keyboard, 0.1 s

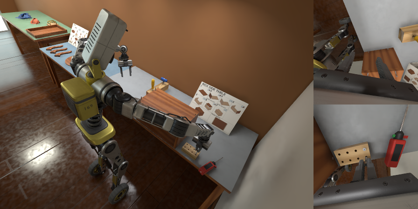R 373 937 621, 1 100 0, 76 0 -65, 9. L -187 747 1189, 13 94 -32, 93 0 36, 60. Base. Camera 1780, 6 66 75, 100 -9 0

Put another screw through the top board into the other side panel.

R> d2 r14 w16 i1 x2
